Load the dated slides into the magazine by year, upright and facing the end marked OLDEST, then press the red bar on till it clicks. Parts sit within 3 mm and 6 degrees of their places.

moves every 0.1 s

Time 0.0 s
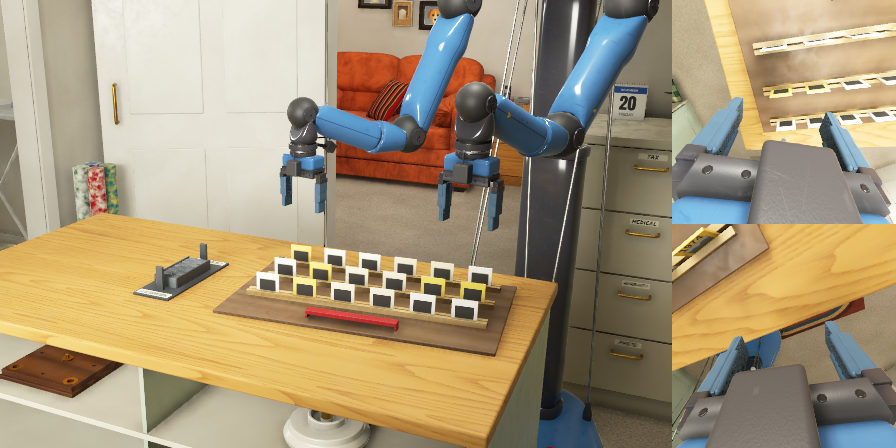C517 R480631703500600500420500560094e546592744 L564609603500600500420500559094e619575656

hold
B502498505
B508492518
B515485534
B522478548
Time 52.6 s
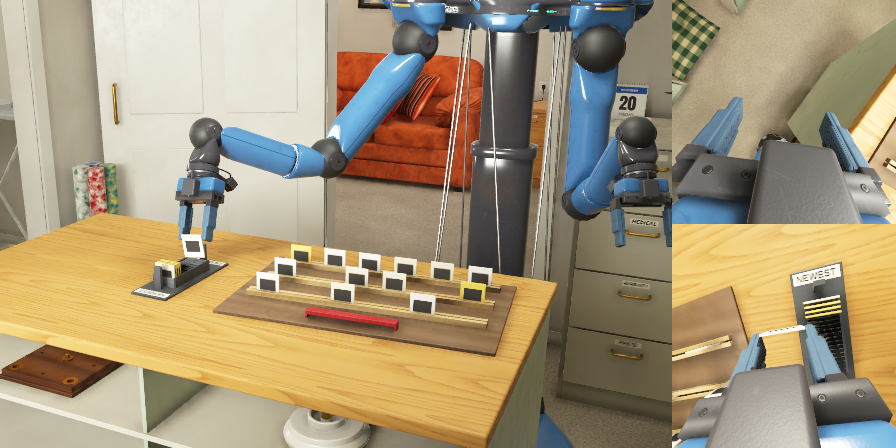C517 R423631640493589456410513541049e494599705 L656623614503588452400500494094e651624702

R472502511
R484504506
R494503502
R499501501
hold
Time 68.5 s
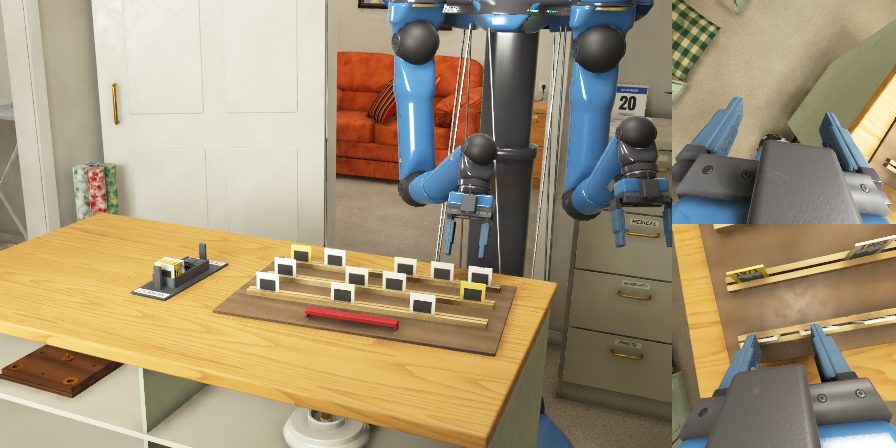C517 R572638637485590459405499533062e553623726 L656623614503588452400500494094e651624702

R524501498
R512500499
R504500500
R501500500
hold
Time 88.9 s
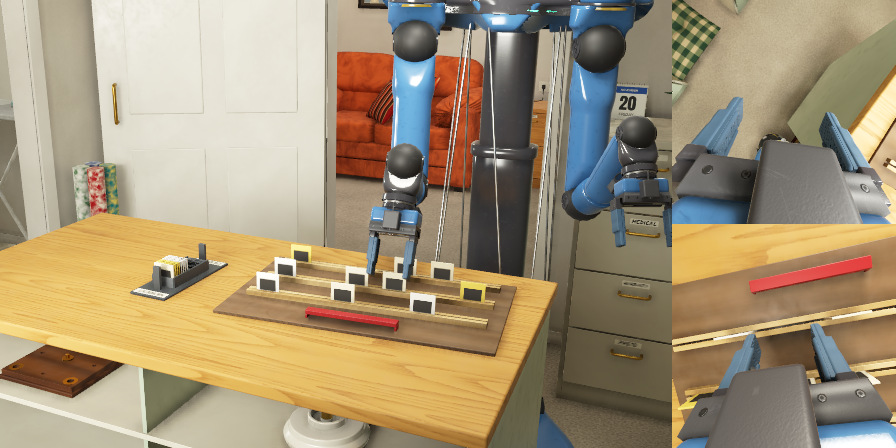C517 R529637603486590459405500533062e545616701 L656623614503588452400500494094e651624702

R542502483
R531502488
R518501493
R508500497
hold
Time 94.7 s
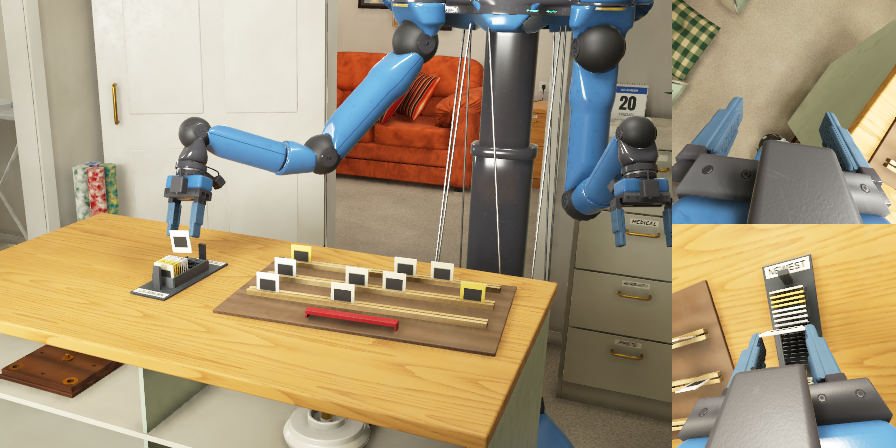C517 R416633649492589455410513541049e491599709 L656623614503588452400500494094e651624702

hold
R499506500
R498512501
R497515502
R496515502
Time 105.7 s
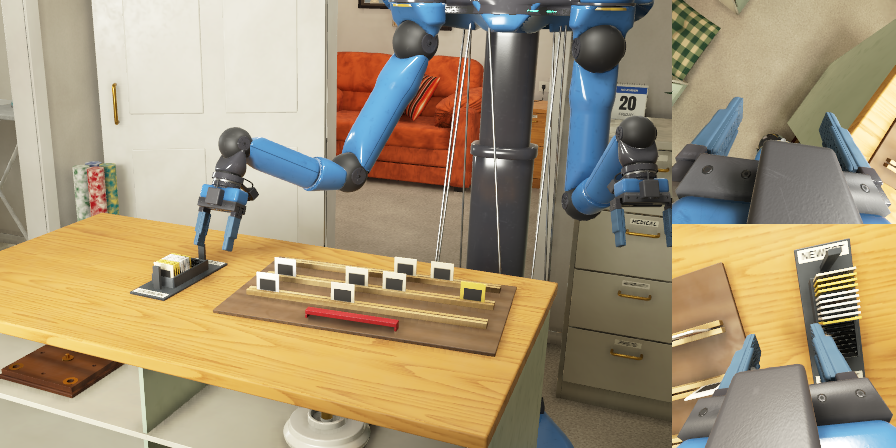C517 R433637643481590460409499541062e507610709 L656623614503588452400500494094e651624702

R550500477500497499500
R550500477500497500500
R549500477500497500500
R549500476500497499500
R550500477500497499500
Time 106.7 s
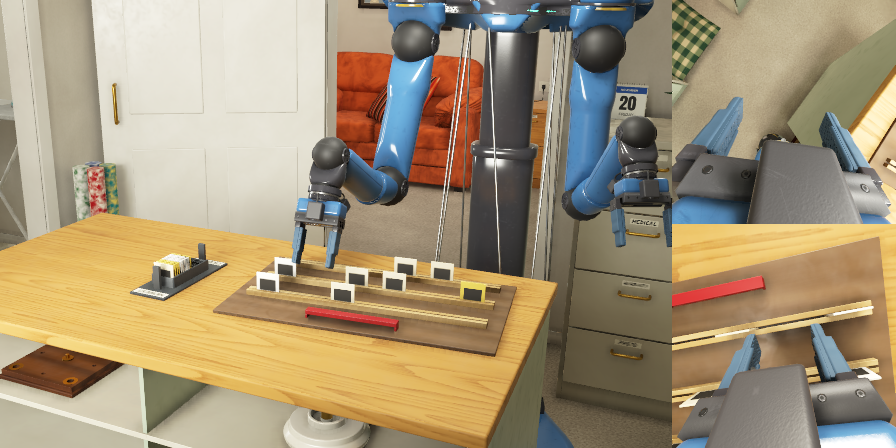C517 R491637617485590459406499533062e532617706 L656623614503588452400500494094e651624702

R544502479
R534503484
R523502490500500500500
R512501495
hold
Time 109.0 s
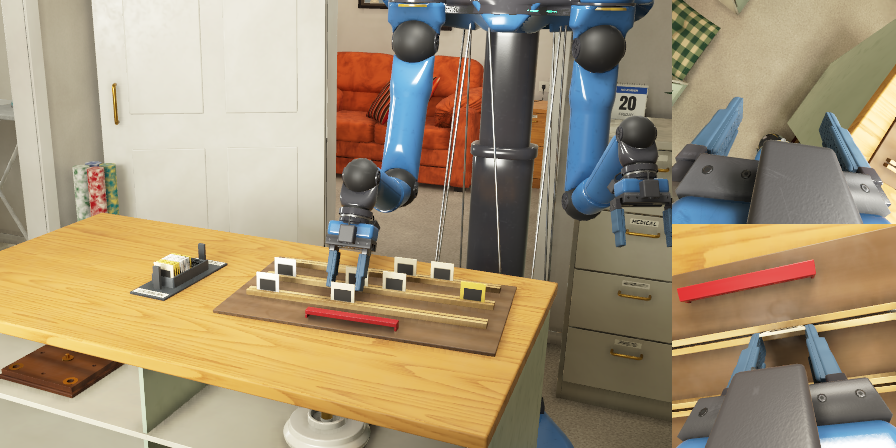C517 R505647611486590459405500532049e538618707 L656623614503588452400500494094e651624702

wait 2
R500499500500500500495
R500494500
R500487500
R499478501
R495467503
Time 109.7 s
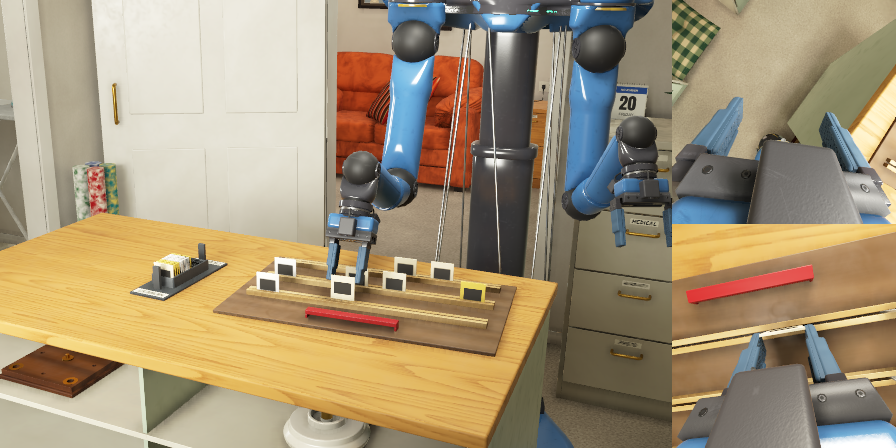C517 R505641611486590459405500532049e537618706 L656623614503588452400500494094e651624702

R485467508
R470479515
R459490520500501499500
R453496523500502498500
R451499524499502498500
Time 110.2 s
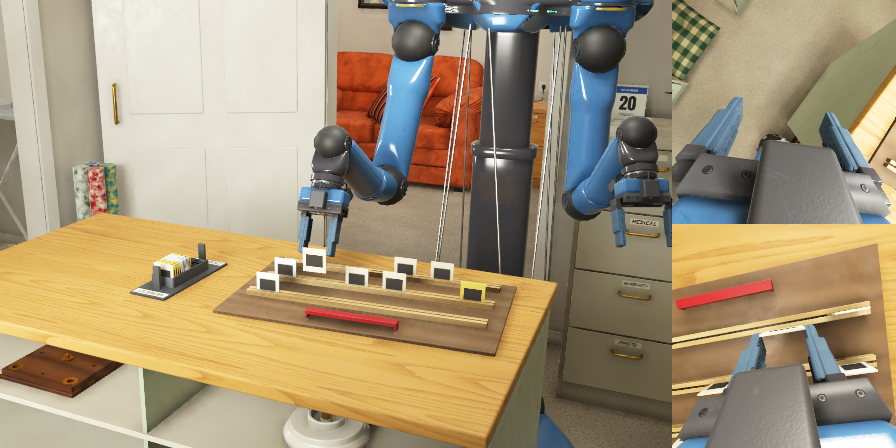C517 R488631619487590459406502533049e530616705 L656623614503588452400500494094e651624702

R451500524499502498500
R452500524499502498500
R452500524499503497500
R452500524499503497500
R451500524499503498500
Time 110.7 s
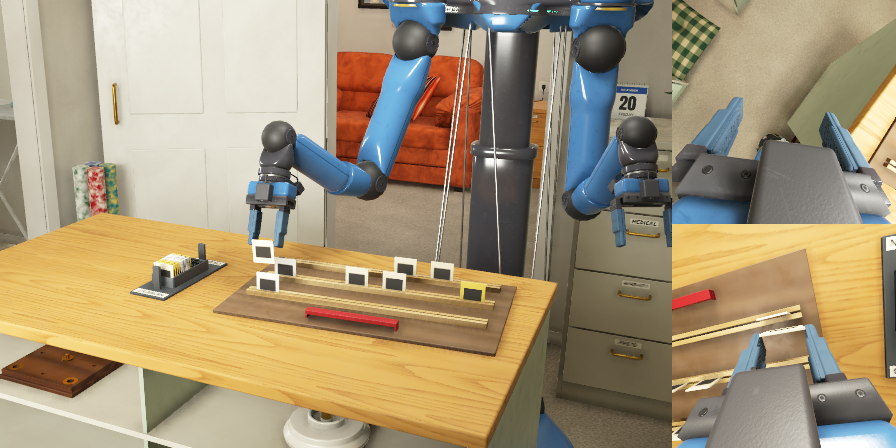C517 R463631631490590457407507537049e518614707 L656623614503588452400500494094e651624702

R451500524499503498500
R451499524499503498500
R452499524499502498500
R452499525499502498500
R453499524
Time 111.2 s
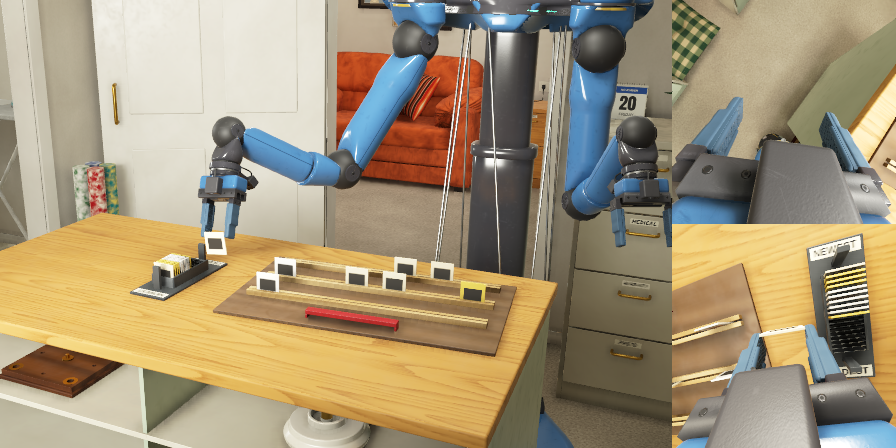C517 R436631644492589456409512540049e502607710 L656623614503588452400500494094e651624702

R457500521
R466502517
R479504511
R491504505
R498502501
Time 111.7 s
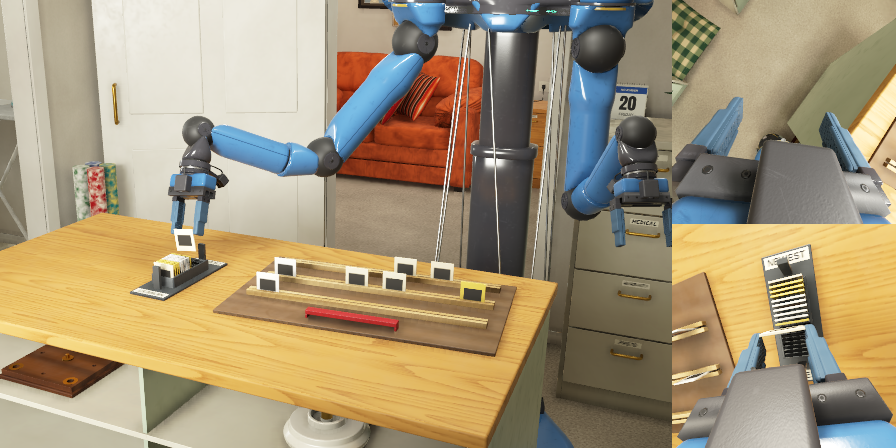C517 R418633653492589455410513541049e493601711 L656623614503588452400500494094e651624702

hold
hold
hold
hold
R499506501
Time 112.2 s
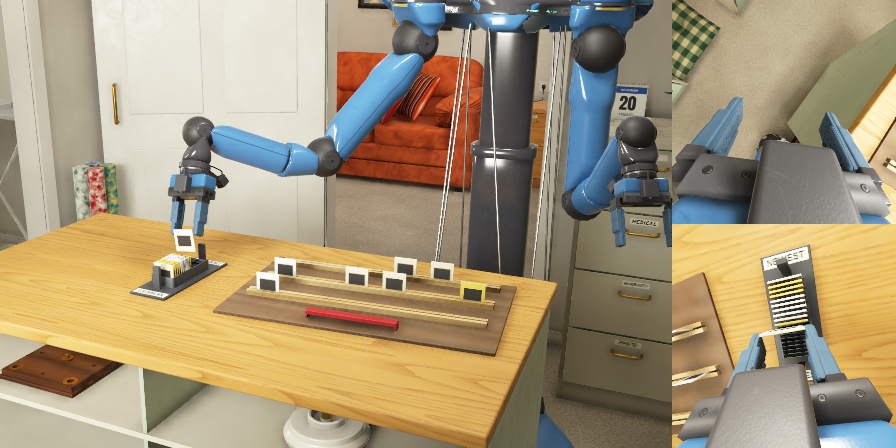C517 R418633653492589456410513541049e493601711 L656623614503588452400500494094e651624702

R497511501500501500500
R496514502
R496514502
R496515502
R497514502500500501500
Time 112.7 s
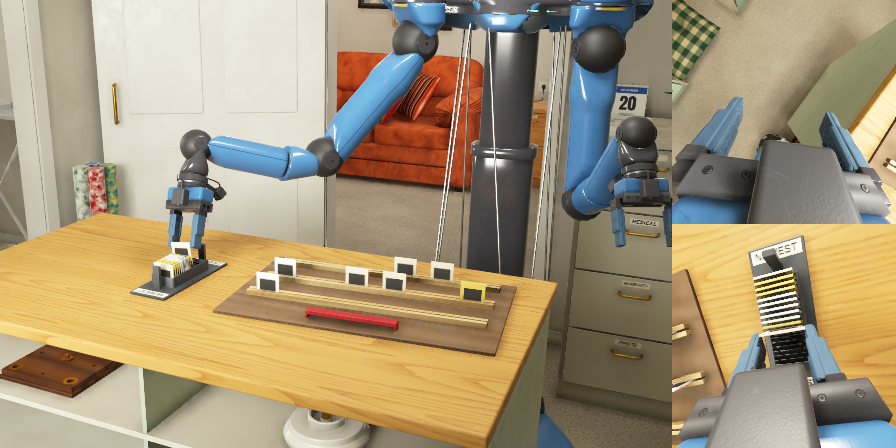C517 R416641654492589456410513542049e493601712 L656623614503588452400500494094e651624702

R500512501502500505500
R503512499504500509500
R503511499504500509500
R502509499503500505500
R500505500501500502500
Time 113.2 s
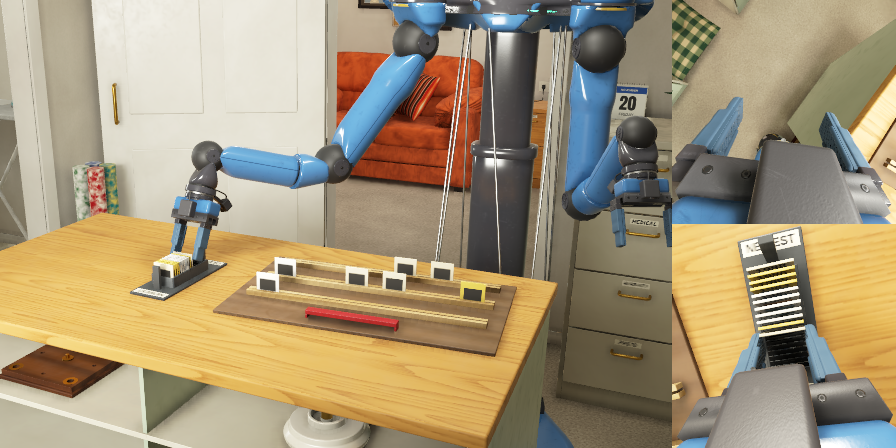C517 R416647653482590460409500542049e498605712 L656623614503588452400500494094e651624702

R500502500
hold
hold
R500500500500500500513
hold
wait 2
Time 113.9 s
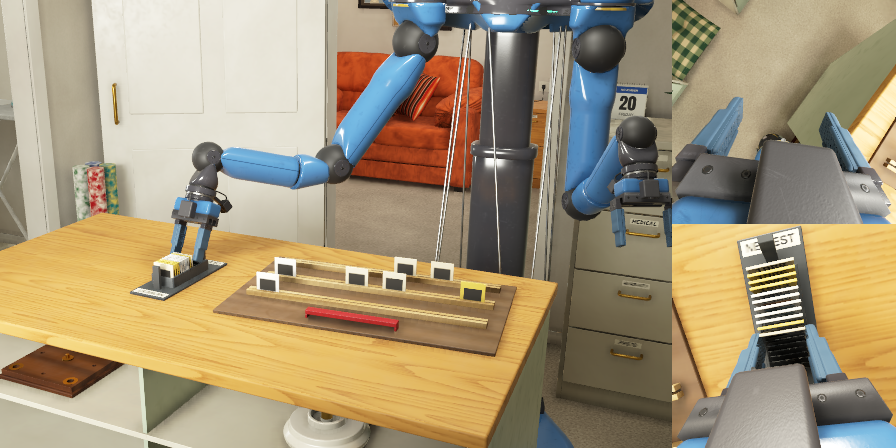C517 R416647653481590460409500542050e498605712 L656623614503588452400500494094e651624702

hold
hold
R500496500
R500490500
R502482499
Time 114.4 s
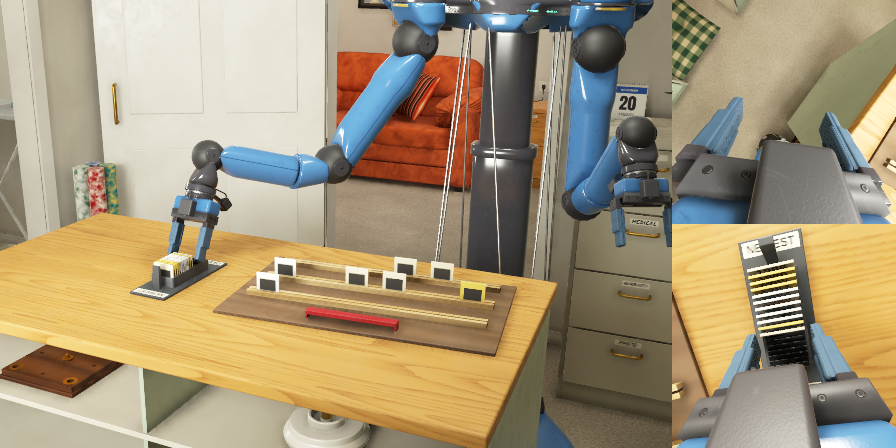C517 R416645653481590460409500542062e498605712 L656623614503588452400500494094e651624702

R506475498
R518478496
R534489492
R545497488
R551499486
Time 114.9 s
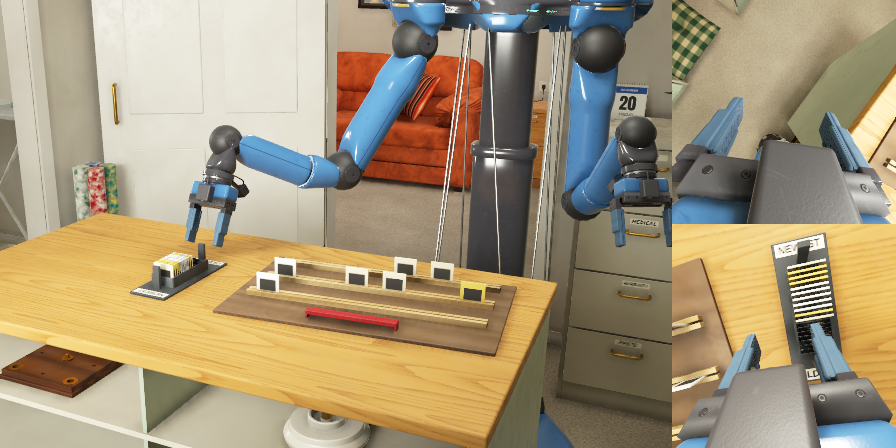C517 R430637650481590460409500542062e506610712 L656623614503588452400500494094e651624702

R553500486500499500500
R553501486
R553501485500498499500
R553500485
R553500486500498499500
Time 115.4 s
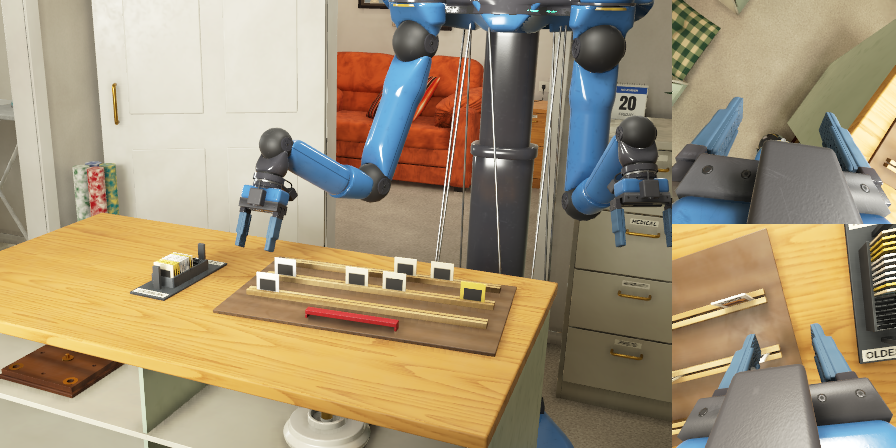C517 R456637643482590460409500541062e523618715 L656623614503588452400500494094e651624702

R554500486
R553500486500498500500
R553501486
R553501486500498499500
R553500486500498499500
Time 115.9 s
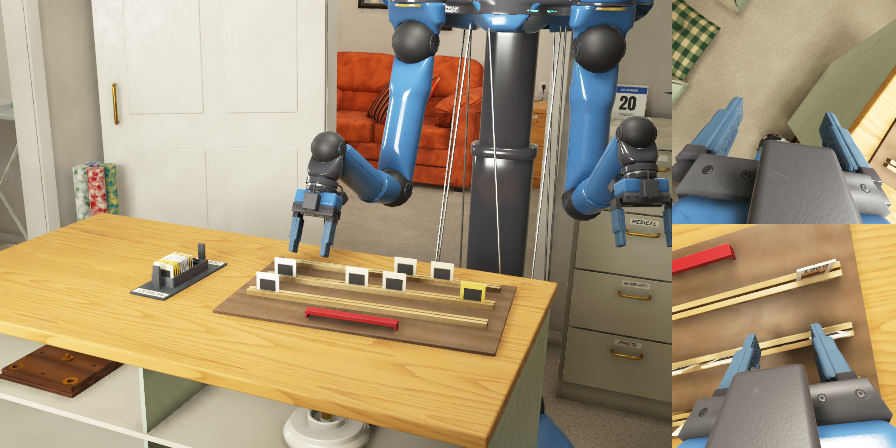C517 R489637635483590459407500538062e536621719 L656623614503588452400500494094e651624702

R552500486500498499500
R553500486500498500500
R553500486500498500500
R553499485500498499500
R553500485500498499500
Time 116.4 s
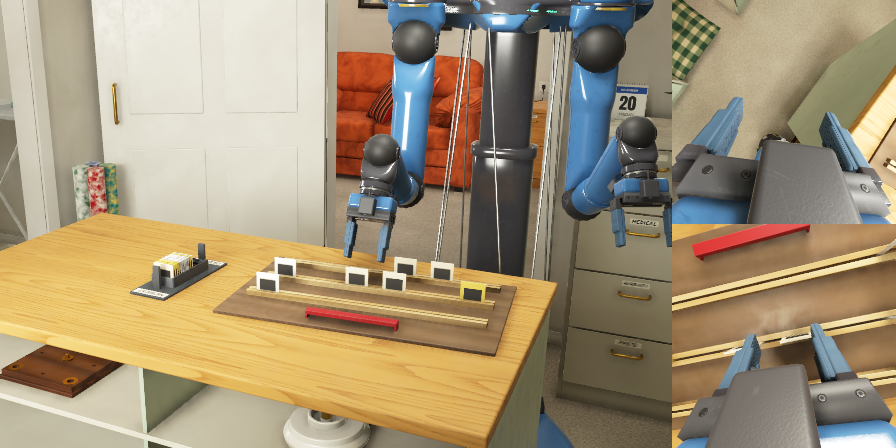C517 R518637627484590459406500535062e544622719 L656623614503588452400500494094e651624702

R553500486
R552500486500498500500
R552500486
R553500486500499499500
R553501486
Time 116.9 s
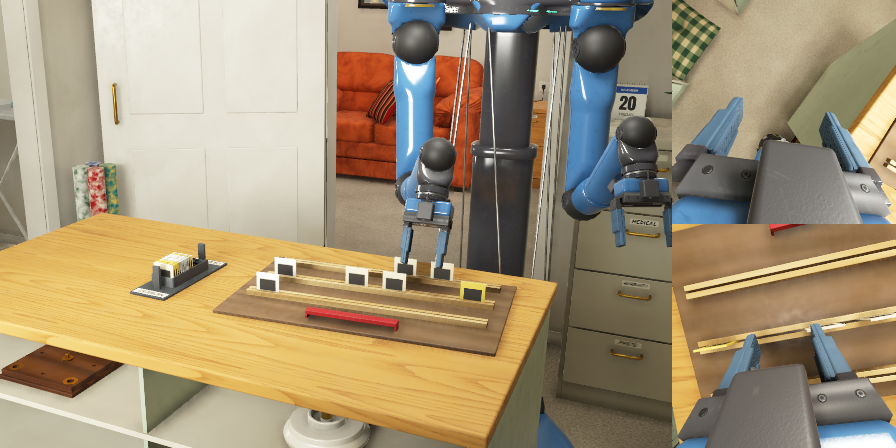C517 R547637620485590459406499533062e550621714 L656623614503588452400500494094e651624702

R550501486500499499500
R546502488
R537502491
R525501494
R513501497
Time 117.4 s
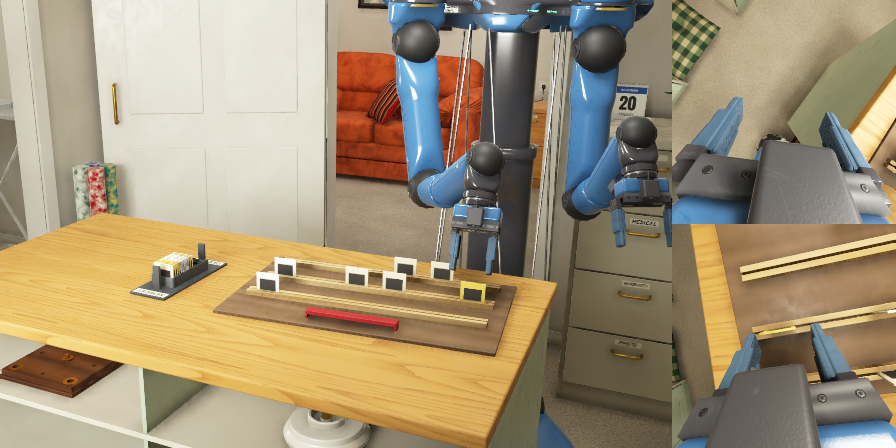C517 R570638614486590459405500532062e557619708 L656623614503588452400500494094e651624702

R505500498
hold
hold
hold
R499504501
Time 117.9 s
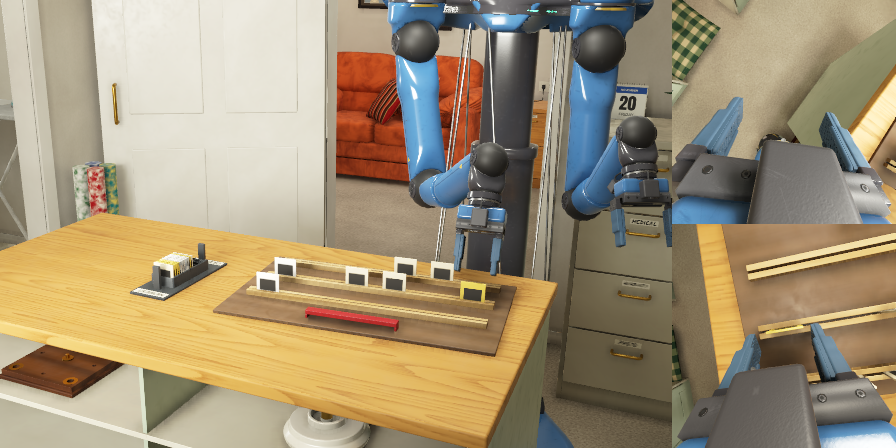C517 R571638613486590459405500532062e557619707 L656623614503588452400500494094e651624702

R499508501
R500514501
R500517500
R500515500
R500510500
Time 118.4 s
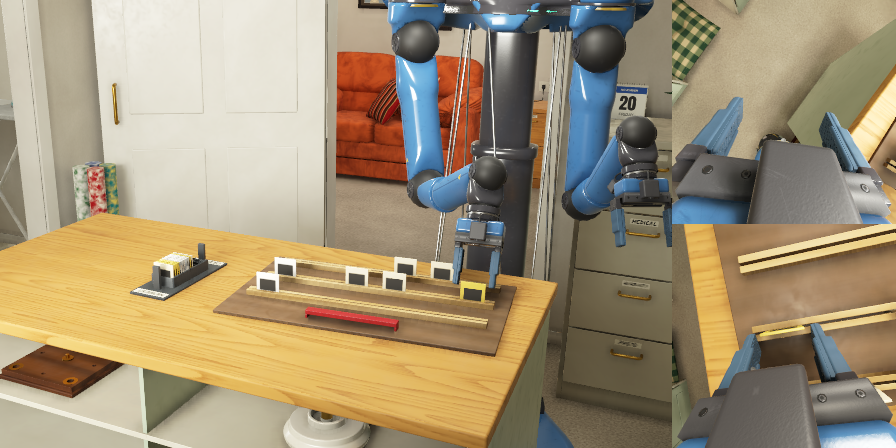C517 R571646614486590459405500532062e557620710 L656623614503588452400500494094e651624702

hold
hold
hold
R500500500500500500483
hold
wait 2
